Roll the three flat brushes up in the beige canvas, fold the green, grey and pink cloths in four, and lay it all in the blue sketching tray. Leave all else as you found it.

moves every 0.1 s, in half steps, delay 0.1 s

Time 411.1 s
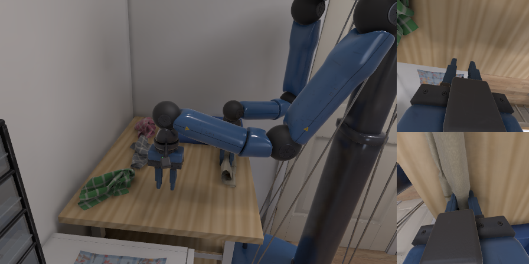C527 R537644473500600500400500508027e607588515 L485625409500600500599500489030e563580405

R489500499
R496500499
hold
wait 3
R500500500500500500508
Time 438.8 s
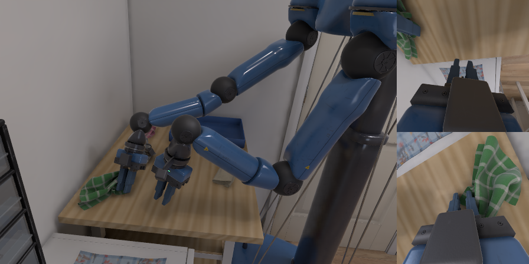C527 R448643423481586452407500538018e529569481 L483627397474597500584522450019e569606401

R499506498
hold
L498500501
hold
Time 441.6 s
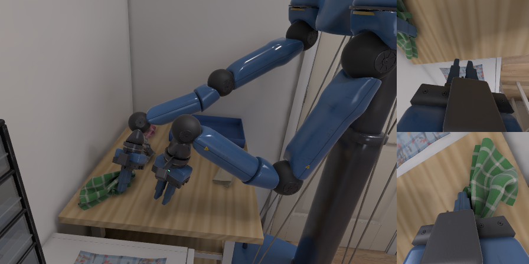C527 R446643423480586453408500539000e526564480 L483627397474597500584522450019e569606401

R518482504
R526478506
R533478506
R532480504
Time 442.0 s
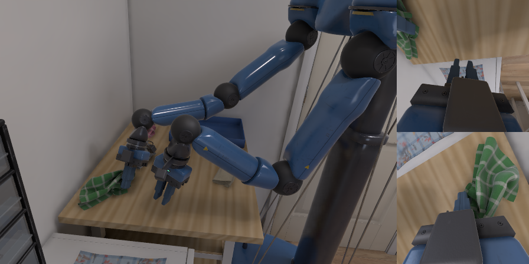C527 R450640424481586453407500538000e534576483 L482627397474597500584522450019e569606401

R528486503
R517492502
hold
hold
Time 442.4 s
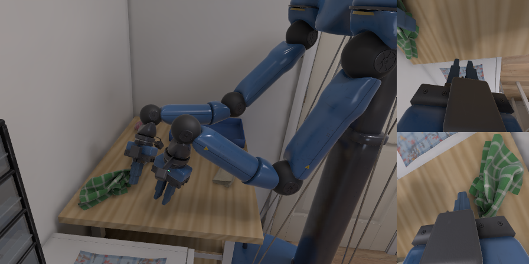C527 R456637425480586453407500538000e540584485 L483627397474597500584522450019e569606401

hold
R510496516504498501510 L501500502
R524492535507498502500 L499500502501498498500
R534488549509496504500 L495500505501496498500
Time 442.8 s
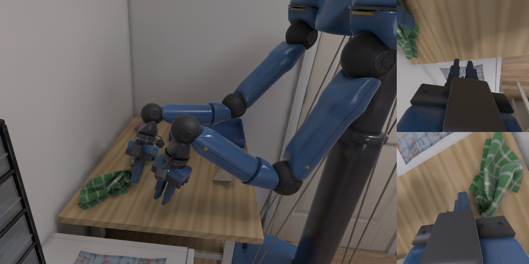C527 R457636428480587454407499537000e541585485 L482627397475597500584522450019e569606401

R540486558514494505513 L492500510501494498500
R544486565516494506500 L491502513501494496500
R545486571517494508505 L488504511501494496503
R546484573517494508500 L487504514503494495500
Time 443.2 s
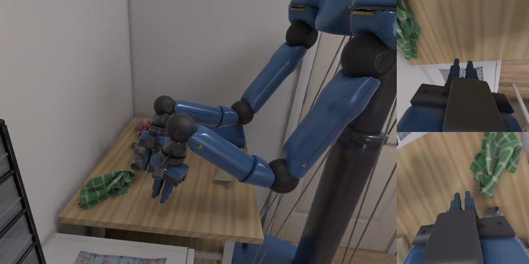C527 R466633441478590462406491533018e551594491 L480628399478597500586520454019e566605402

R545486571516494506504 L486504516502492493500
R540490566516494506500 L484504517502492493500
R534492559516494504500 L482504519503492495500
R530494552515492502500 L477508523501492496500
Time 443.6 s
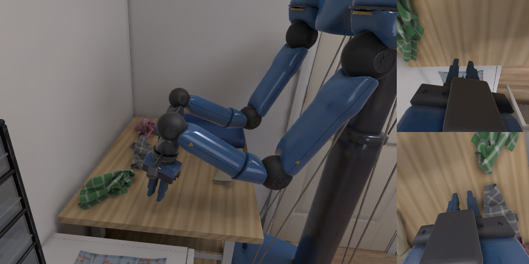C527 R475630456474593472405482527022e561601497 L477629402482598500590516459022e562603403

R525496549515492500500 L470512528500492494500
R525500549515492500500 L460518537502492491500
R523498548515492500500 L452522546501492489500
R522498546514494498500 L449524549501492489500
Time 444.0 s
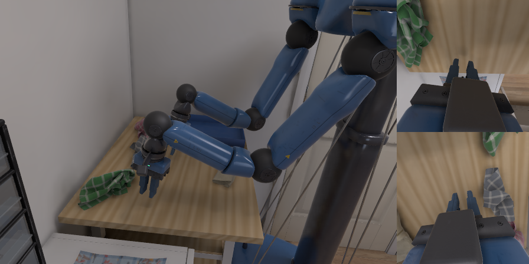C527 R481629467475595481404478519022e566604500 L469632410488599500593511465022e554599405

R521498542514494498500 L449524549502492491500
R520500536512494499500 L452524546502492493500
R516498531510494499500 L457520540500492494500
R512498522508496500500 L466514529501494496500
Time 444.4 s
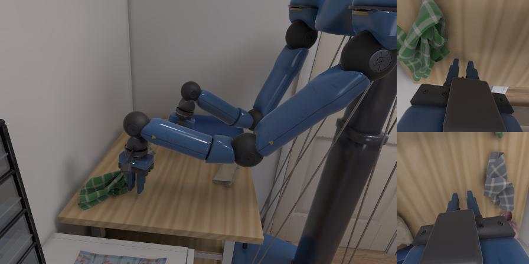C527 R485629476476596489403477512022e569606502 L458638420495600501596505471022e541590410

R505500513506498500500 L478508520501496498500
R504500507 L490504509
L499500502500500500500
hold
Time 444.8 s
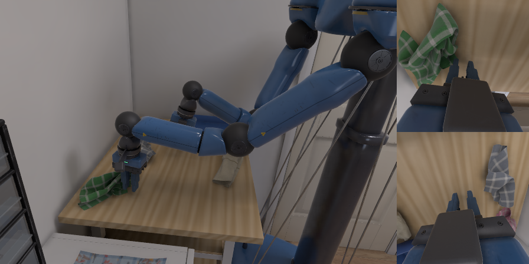C527 R487629479476597492403477510022e571606503 L454640424498600501596503473022e535583412

hold
L500500500
hold
L498504501
L494512502
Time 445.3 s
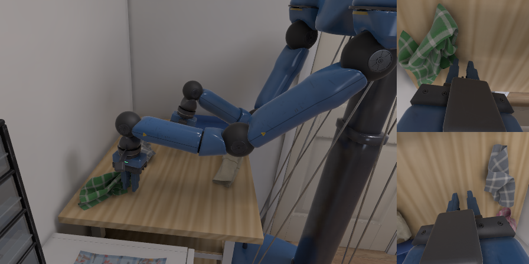C527 R487629479476597492403477510022e571606503 L454640424498600501596503473022e535583412

L491518504
L487518505
L483514507
L477506508
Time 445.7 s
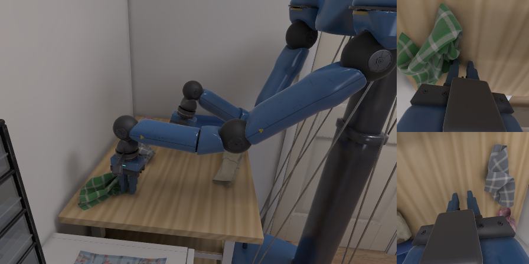C527 R487629479476597492403477510022e571606503 L452644424498600501596502473022e533581413

L475500509
L477498506
L485502504
L494504502
